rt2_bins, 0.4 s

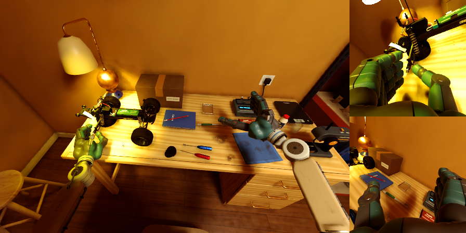R 627 -262 222, 87 48 -13, 49 -82 28, 156, tips 0 -96 181, 43 93 184, 14 93 184, -14 93 184, -43 93 184. L 536 492 70, 91 37 -21, 24 -85 -47, 24, tips 0 26 180, 43 -24 184, 14 -24 184, -14 -24 184, -43 -24 184. Camera 101 7 695, 70 6 -71, 8 -100 0

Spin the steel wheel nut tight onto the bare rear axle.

0 128 128 128 128 128 128 0 128 128 128 128 128 128 128 128 128 128 128 128 128 128 128 130 129 128 128 128 128 215 128 128 128 128 128 128 128 128 128 128 128 128 128 128 128
